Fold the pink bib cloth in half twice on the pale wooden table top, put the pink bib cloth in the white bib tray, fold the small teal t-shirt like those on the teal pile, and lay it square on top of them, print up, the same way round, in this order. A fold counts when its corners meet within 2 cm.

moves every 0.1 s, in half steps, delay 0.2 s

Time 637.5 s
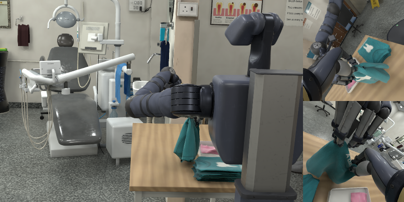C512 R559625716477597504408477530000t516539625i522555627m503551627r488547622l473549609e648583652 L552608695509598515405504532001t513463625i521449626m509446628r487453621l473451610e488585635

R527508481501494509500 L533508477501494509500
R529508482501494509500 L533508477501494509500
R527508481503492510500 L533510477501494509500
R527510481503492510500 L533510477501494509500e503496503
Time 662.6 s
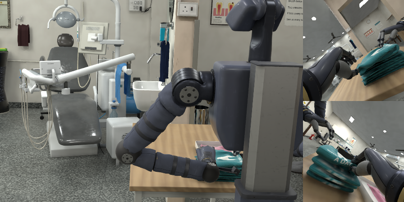C512 R605650683421562504438421503000t517540625i522556627m504552628r488547622l473549609e680614614 L565643644504561579496579439023t515472624i521434626m504435626r487434622l472432609e483616588

hold
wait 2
R500498500
R502496501t502531485i497479491m500490493r499504500l499504500
Rt499509495i498497498m500505498r499513501l498511501
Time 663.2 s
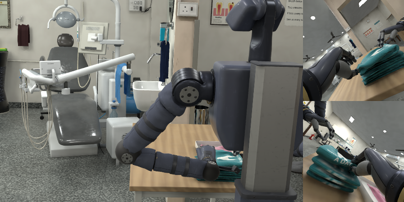C512 R605650683421562504438421503000t517540625i522556627m504552628r488547622l473549609e680613614 L565643644504562579496579439023t515472624i521434626m504435626r487434622l472432609e483616588

R500496500t498490499i499509498m500513499r500517501l499519500
R501496498t498485499i498512499m502510497r500519501l500515500
R503496499t498483500i499513498m501513498r501510499l501508499
Rt499490500i500507499m500508499r500505499l501506499
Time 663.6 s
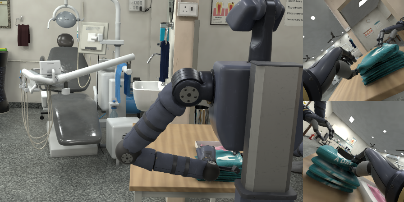C512 R606649683421562504438421503009t516537624i521560626m504560626r487560623l471562610e680613614 L565643644504561579496579439023t515472624i521434626m504435626r487434622l472432609e483616588

Rt500498500i500501499m500504500l501504500
Ri500498500m500500501r500501500
hold
hold
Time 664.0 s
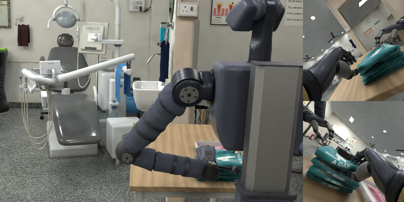C512 R606649683421562504438421503029t515525624i521569625m504569625r487568622l473571609e680613614 L565643644504561579496579439023t515472624i521434626m504435626r487434622l472432609e483616588

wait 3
R506498500
R513494499
R520490498
R526488500
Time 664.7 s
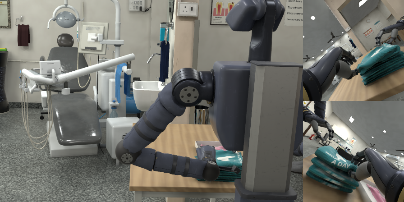C512 R607648683421562504438421503028t515525624i521568625m504568625r488568622l473571609e681613613 L565643644504561579496579439023t515472624i521434626m504435626r487434622l472432609e483616588

R526484500
R523480501
R515480500500504496500
R506478500499510491500
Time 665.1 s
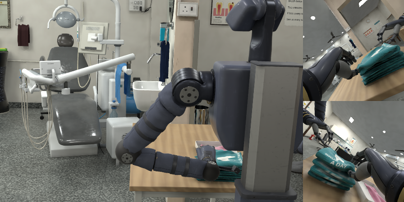C512 R613645683422562504438421503028t515525624i521568625m504568625r488568622l473571609e685611612 L565643644504561579496579439023t515472624i521434626m504435626r487434622l472432609e483616588

R502474501498516488500
R498472504497518486500
R495472507496518483500
R494470510496520483500e539468494
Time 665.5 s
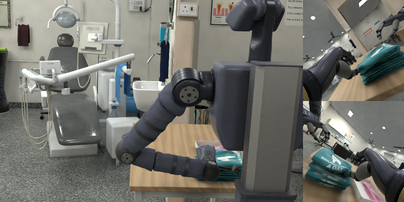C512 R614640684428569511432427511028t515525624i521568625m504568625r488568622l473571609e692609608 L565643644504561579496579439023t515472624i521434626m504435626r487434622l472432609e483616588

R494470510497518486500
R494474509498516488500
R495480507499512491500
R496486505500508494500
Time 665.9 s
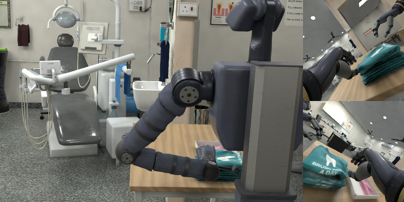C512 R613634686439577518427436523028t515525624i521568625m504568625r488568622l473571609e699602607 L565643644504561579496579439023t515472624i521434626m504435626r487434622l472432609e483616588

R497492503
hold
R500500500500500500500
hold
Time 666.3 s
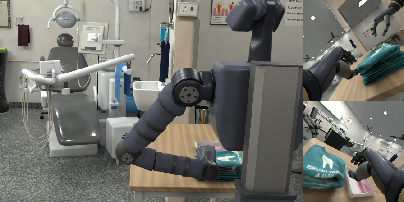C512 R612632687442579520426438525028t515525624i521568625m504568625r488568622l473571609e701600608 L565643644504561579496579439023t515472624i521434626m504435626r487434622l472432609e483616588

Lt500504500i500497500m500496500r500496500l501497500
R502498501 L499494502496500500500t500512500i500488500m500488500r500489500l501489500
R503496503 L500484506491500501500t500520500i500480500m500482500r501486500l499481500
R504494506 L502474512487502501500t500523500i500477500m500477500r500481501l500480499
R506494507500502500500 L504468517482502501500r500485500
R508492507 L504462521476502501500r500488499
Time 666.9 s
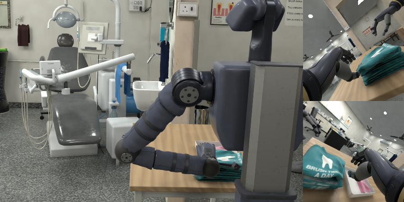C512 R613631688442579520426438525028t515525624i521568625m504568625r488568622l473571609e701600608 L565640645504566575495575434059t515490625i521415626m504417626r488419622l472413609e482615589

R508490507500502500500 L505460526473504502500r500494499l500497499e495482535
R508490507500504500500 L505460530473504502500e498480542
R510492508 L504464532473504502500e503482545
R509494510500502500500 L506468533473504502500
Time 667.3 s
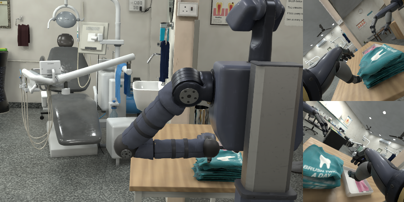C512 R614629689442579522426438527028t515525624i521568625m504568625r488568622l473571609e702599608 L566632651505580560493561421076t515499624i521408626m504408626r488407622l472406608e481611596

R507494509 L506472537473504502500
R507496509500502500500 L508476540472504504500
R507498509 L509480542472504504500
R507498509500502500500 L509482547472504504500
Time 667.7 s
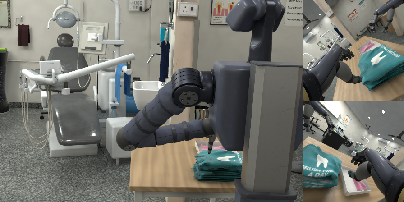C512 R616628691442579522427438528028t515525624i521568625m504568625r488568622l473571609e702598609 L568626658504590542489543410076t515499624i521408626m504408626r488407622l472406607e483607607

R507496509 L510482549472506504500
R507498509501504498500 L510482554472506504500e520468556
R507498509 L512484557474504505500e525466555
R509498510500502500500 L510486560474504505500
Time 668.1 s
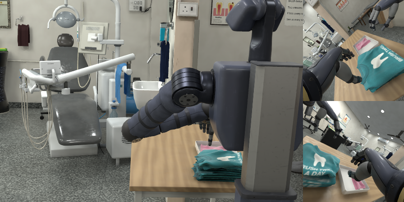C512 R618628694443579524427438529028t515525624i521568625m504568625r488568622l473571609e702598609 L570623669502597522484522404076t515499624i521408626m504408626r488407622l472406607e488602618

R508498512 L510488565472506504500
R506498511500502500500 L513488568472506504500
R504498510 L513490568474504505500
R504498510500502500500 L512494565477504504500
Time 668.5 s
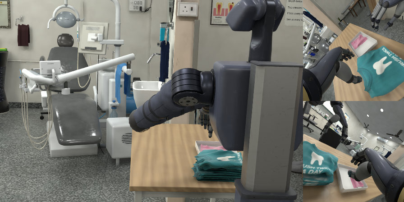C512 R620627696443579524427438530028t515525624i521568625m504568625r488568622l473571609e701598610 L573620682499600501480501402076t515499624i521408626m504408626r488407622l472406607e495595629

R505498509500502500500 L511496558481504503500
R504500506500502500500 L508498544486502503500
R501500503 L505498530491502501500
R499500502 L503498514496500500500
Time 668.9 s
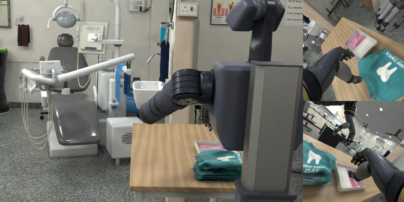C512 R621627698444579525428438531028t515525624i521568625m504568625r488568622l473571609e701598611 L575619694496599485478485404076t515499624i521408626m504408626r488407622l472406607e504590637

L498500504
hold
hold
hold
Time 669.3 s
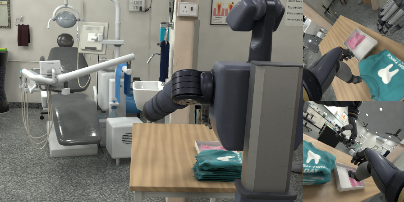C512 R621627698444579525428438532028t515525624i521568625m504568625r488568622l473571609e701598611 L575619696496598483478483404076t515499624i521408626m504408626r488407622l472406607e506589638

R500498500 L501504498
Re507500503 L501512498e497510501
R501498498e512506503 L500522500e497520501
Re512514503 L499528502e499528502
Re509516504 L500530500e500532500
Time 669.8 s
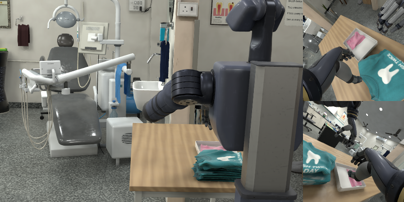C512 R621627698444579525428438532028t515525624i521568625m504568625r488568622l473571609e702598611 L575621696496599483478483404076t515499624i521408626m504408626r488407622l472406607e506591638

Re509518504 L500534500e500536500
Re509518506 L500536500e500536500
Re509518506 L500534500e500536500
Re509518506 L500530500e500532500
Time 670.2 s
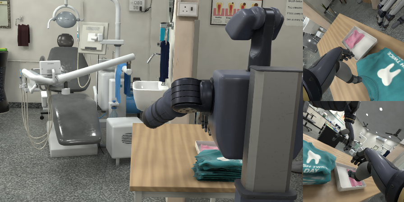C512 R621627698444579525428439532028t515525624i521568625m504568625r488568622l473571609e704602612 L575628696496599483478483404076t515499624i521408626m504408626r488407622l472406607e506599638

R500500500e505516504 L500526500e500528500
R500502500e503512503 L500520500e498520499
Re502506501 L500512500e498512499
hold
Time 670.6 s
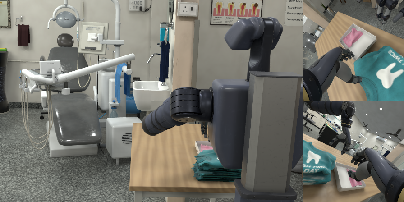C512 R621627698444579525428438532028t515525624i521568625m504568625r488568622l473571609e705606613 L575635696496599483478483404076t515499624i521408626m504408626r488407622l472406607e506605638

R500500500
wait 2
L501502498t500493500i500505500m500506500r500507500l500506502
L501506498503502499500t500487500i500510500m500512500r500512500l500511502
L503510499i500510500m500512500r500512500
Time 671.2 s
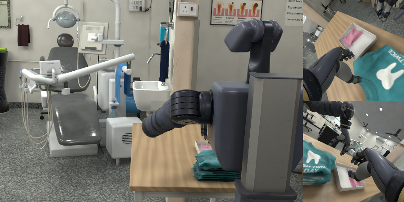C512 R621627698444579525428438532028t515525624i521568625m504568625r488568622l473571609e706606613 L575636696496599483478483404074t515498624i521409626m504409626r488408622l472407608e506606638

L504512500503500499500t500490500i500510500m500506500r500505500
L504516500503500499500t500497500i500504500m500505500r500505500l500504500
L504518500504502500500t500497500i500504500r500503500
L503518499504502500500t500494499i500504499m500504499
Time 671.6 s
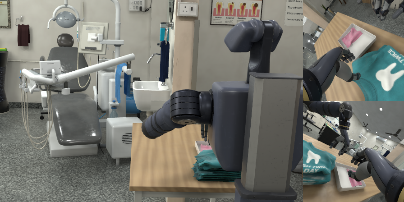C512 R621627698444579525428438532028t515525624i521568625m504568625r488568622l473571609e706606613 L576639696497599485477485404050t515485624i521421626m504420626r488419622l472417609e505607637

L503518499504502500500t500499500i500502500m500501500
L503518499503502499500
L502518501503502499500i500499500
L502518501505502498500
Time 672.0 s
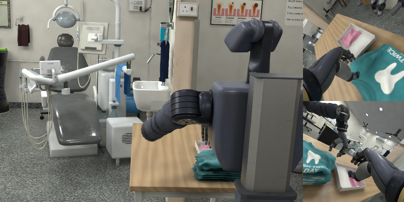C512 R621627698444579525428438532028t515525624i521568625m504568625r488568622l473571609e706606613 L577643696497599488475488404045t515483624i521423626m504423626r488422622l472420610e505610636

L501518498
L501518498503500499500
L500518500
L500518500502500501500
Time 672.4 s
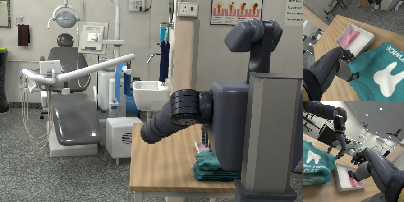C512 R621627698444579525428438532028t515525624i521568625m504568625r488568622l473571609e706606613 L577647696498600491474491404046t515484624i521423625m504423626r488422622l472420610e504612634

L500518500
L500516500
L500514500
L500512500
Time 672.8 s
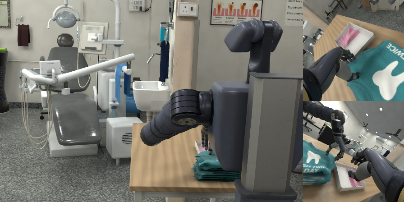C512 R621627698444579525428438532028t515525624i521568625m504568625r488568622l473571609e706606613 L577651696498600492474492404046t515484624i521422625m504423626r488422622l472420610e504613633

L501508498
Li500501500
hold
L498504499m500500499
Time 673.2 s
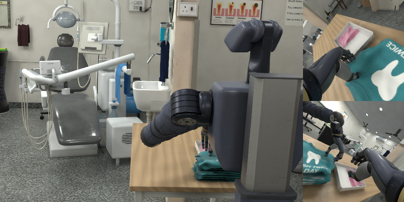C512 R621627698444579525428438532028t515525624i521568625m504568625r488568622l473571609e706606613 L577652696498600492474492404046t515483624i521423625m504423625r488422622l472420610e505614633

hold
hold
Lm499500500
hold
L500504500
L500506500
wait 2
Lm501500501
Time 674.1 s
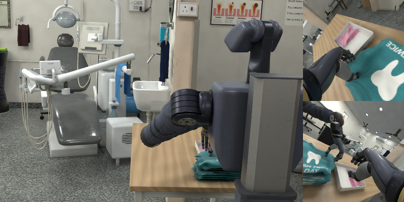C512 R621627698444579525428438532028t515525624i521568625m504568625r488568622l473571609e706606613 L577652696498600492474492404046t515484624i521423625m503423625r488422622l472420610e505614633

Lt500495500i500505500m501504501r500505500l500504500
L500504496
L499504493m500505500r500505500
L497506490498498499500t500496500i500505500m500506499r500505500l500504500
L497504490t500496500i500505500m500506499r500505500
L497504490t500495500i500505500m500506500r500505500l500504500
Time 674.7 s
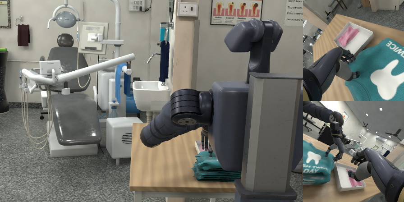C512 R621627698444579525428438532028t515525624i521568625m504568625r488568622l473571609e706606613 L577652696498600492474492404040t515480624i521425625m504426626r488427622l472424610e504614632

L497506490500498500500t500495500i500506500m500506500r500505500l501505500
L497504490t500495500i500506500m500506500r500505500
L497504490497498501500t500494500i500507500m500507499r500505500l500505500
L497506490t500494500i500508500m500502499r500505500l500505500
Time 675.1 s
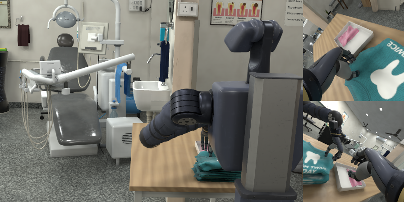C512 R621627698444579525428438532028t515525624i521568625m504568625r488568622l473571609e706606613 L577652694498600493476493403034t515477625i521428626m504429626r488433622l472429610e503615631

L499504491t500493499i500508499m500500499r500505500l500505500
Lt500493499i500503499r500506500l500506500
Lt500493500r500506500l500506500
Lt500494500r500506500l500506500
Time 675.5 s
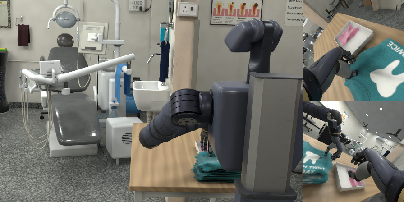C512 R621627698444579525428438532028t515525624i521568625m504568625r488568622l473571609e706606613 L576652693498600492477492403027t515473625i521432626m504431626r488439622l473435610e503615631

L499506497500498500500t500493500r500507499l500506500
L499506497t500491499r500508499l500506500
Lt500494499m500501500r500500499l500501500
Lt502481493i500511497m500505498r501495499l500493499
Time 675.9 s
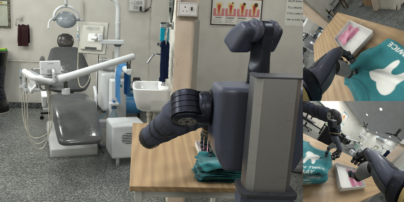C512 R621627698444579525428438532028t515525624i521568625m504568625r488568622l473571609e706606613 L576652693498600492478492403024t515470626i521431626m504431625r487444623l472443610e503615631

Lt504469487i500518495m500509497
Lt505464482i499522493m500511497
Lt504473485
Lr500503499
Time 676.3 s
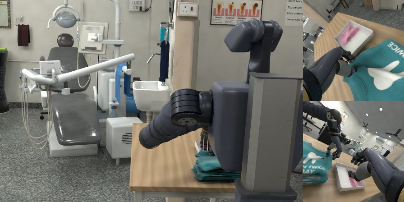C512 R621627698444579525428438532028t515525624i521568625m504568625r488568622l473571609e706606613 L576652693498600492478492403006t516456622i521434625m504435624r488440622l472438609e503615631

Lt503477487r500505498l500501500
Li500520493m501508497
Lt504477487
Lt504476487
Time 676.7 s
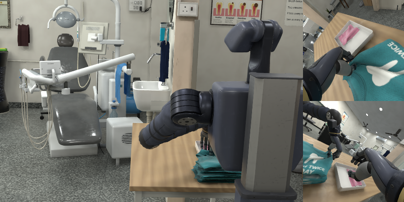C512 R621627698444579525428438532028t515525624i521568625m504568625r488568622l473571609e706606613 L576653693498600492478492403003t516453621i520435625m504436624r488442621l472437609e503615631

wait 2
L499502497497500501500i500521493l500501500
L499498497
L499494497495498502500
L499490497493498501500t503476486m500509497
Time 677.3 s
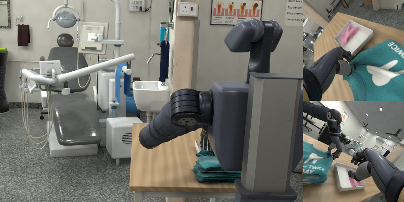C512 R621627698444579525428438532028t515525624i521568625m504568625r488568622l473571609e706606613 L576652693498600492478491403003t517453621i522435625m504436624r488443620l472438609e503615631

L501486498491498501500
L500482496490496503500
L500480496486496503500
L498482495481494503500r500501500
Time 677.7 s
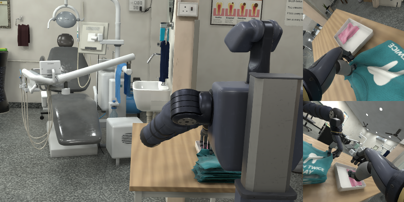C512 R621627698444579525428438532028t515525624i521568625m504568625r488568622l473571609e706606613 L576650692497599485480485403003t517453621i522435626m504436625r488444620l472439609e505613633

L498484495480494502500t503475486
L498484495479494504500l501501500
L498484495479494504500r500502500
L499488493481496503500
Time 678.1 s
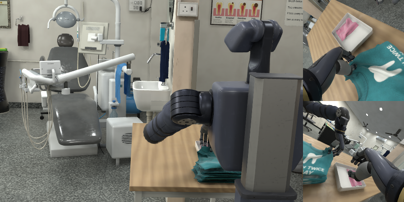C512 R621627698444579525428438532028t515525624i521568625m504568625r488568622l473571609e706606613 L576646690495595470485470406002t517453621i522436625m504437625r488444620l472439609e509610637

L496492494486496503500i498521493e506486511
L498494495488496502500r500499500
hold
L501498498498500499500t503474485i499521492m500509497r500501500
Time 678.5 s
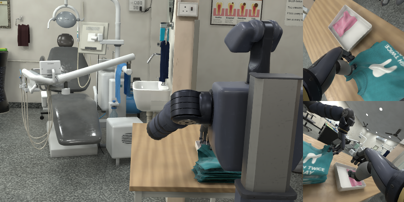C512 R621627698444579525428438532028t515525624i521568625m504568625r488568622l473571609e706606613 L575644688495591459489459410002t516454622i521436626m504437625r488445620l473440609e511608639

hold
hold
Lm501509496l500501501
Lt503473485
hold
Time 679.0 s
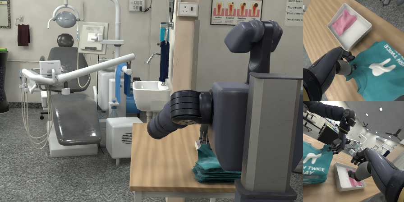C512 R621627698444579525428438532028t515525624i521568625m504568625r488568622l473571609e706606613 L575643688495591458488458410002t516454622i522436626m504437625r488445621l473440609e511608639

L500500500497500501500
L498500499496500500500
L499500497491500501500
L500502496484498502500
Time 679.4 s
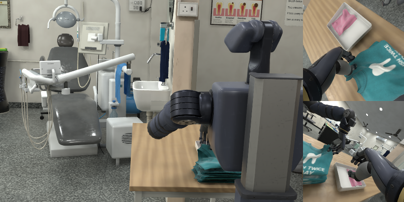C512 R621627698444579525428438532028t515525624i521568625m504568625r488568622l473571609e706606613 L575643688495590457489456411002t517454622i522436626m504437625r488445621l473441610e512607639

L502502496480498502500
L501504498478500502500
L500504500478500502500e517476516
L498506499477500504500e516466519
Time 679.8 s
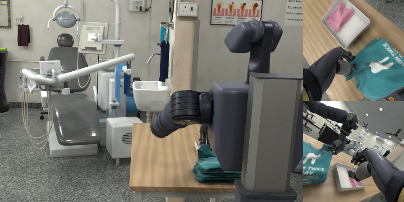C512 R621627698444579525428438532028t515525624i521568625m504568625r488568622l473571609e706606613 L575644687494583444490444418002t517454622i522436626m504437625r488445621l473441610e516606641

L500506500477498504500e518466518
L499508502478498502500e522472515
L500510504480498501500e523478512
L500516506484498502500e526482511
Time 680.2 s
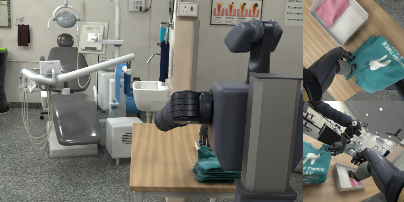C512 R621627698444579525428438532028t515525624i521568625m504568625r488568622l473571609e706606613 L575645686493571430492430429002t517454622i522436626m504437625r488445621l473441610e520599645

L499518508486498503500e527486507
L498514510488498502500
L500510511493498501500
L498508510497498501500
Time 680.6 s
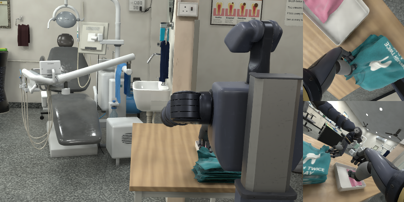C512 R621627698444579525428438532028t515525624i521568625m504568625r488568622l473571609e706606613 L575648688493563423494422437002t517454622i522436626m504437625r488446621l473441610e526596647

L497506512500498500500
L499504513
L499502513
L498502510
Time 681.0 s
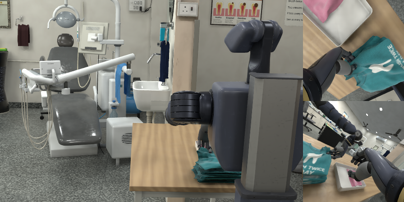C512 R621627698444579525428438532028t515525624i521568625m504568625r488568622l473571609e706606613 L575649690494562422495421439002t517454622i522436626m504437625r488446621l473441610e530595648

L500500506500498500500
hold
hold
hold
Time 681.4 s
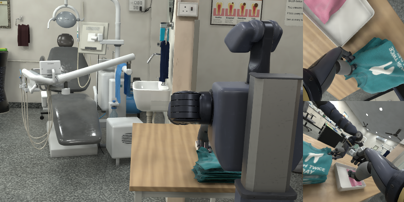C512 R621627698444579525428438532028t515525624i521568625m504568625r488568622l473571609e706606613 L575649692495562421495421438002t517454622i522436626m504437625r488446621l473441610e532594648

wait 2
Lt503476487i498519493m500508497r500499500l500499500
L500498500t501492495i498510496m500502498r500494501l499495500
L499496502t499513501i499499499m500496500r500490501l501493500
Lt499521503i499494500m500493501r500491500l500489500
L500496500t499522502i500492500m500493501r500490500
Lt499517501r500493500l499494499
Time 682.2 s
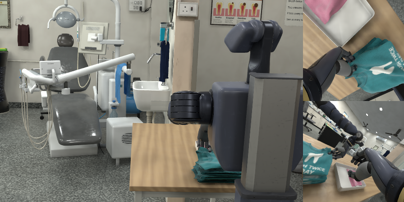C512 R621627698444579525428438532028t515525624i521568625m504568625r488568622l473571609e706606613 L575649692495562421496421438015t516464623i521435625m504434625r488437621l473434610e532593648

Lt500505500i500498500
Lr500498500
Lt500497500
Lm500501500
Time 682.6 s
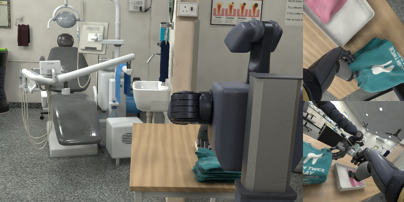C512 R621627698444579525428438532028t515525624i521568625m504568625r488568622l473571609e706606613 L575648692495562421495421438032t515477624i521430625m504429625r488430621l472428609e532593648

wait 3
L500498504
L500496511503500499500
L500492517506500500500
L498490521506500500500
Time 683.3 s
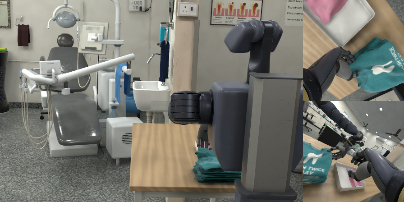C512 R621627698444579525428438532028t515525624i521568625m504568625r488568622l473571609e706606613 L575648693495562422495422438031t515476624i521430625m504430625r488430621l472428609e533593648

L498488521507500499500
L501486520509500499500
L500480515515500500500
L501478509520500499500
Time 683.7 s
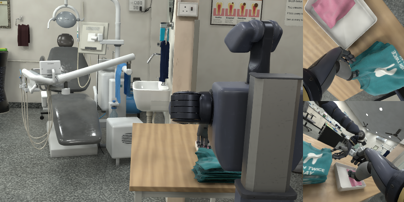C512 R621627698444579525428438532028t515525624i521568625m504568625r488568622l473571609e706606613 L574646698495567426495425434031t515476624i521430625m504430625r488430621l472428609e534590649

L498476506522500498500
L500472504522500498500
L501468503520500498500
L504468502520500498500
